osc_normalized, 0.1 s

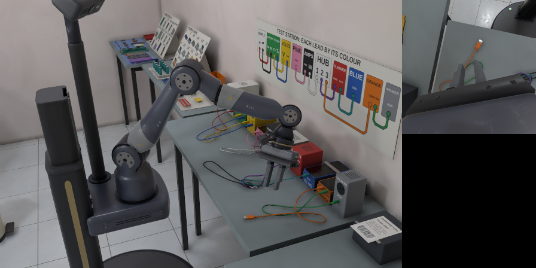R 442 -337 910, -36 -23 -90, -52 85 -1, 24. Base. Camera -89 -1303 1638, 27 85 -45, 95 -32 -4

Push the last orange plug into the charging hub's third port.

[-0.057, -0.005, -0.003, 0.004, -0.006, -0.211, 0.57, 0.000, 0.000, 0.000]
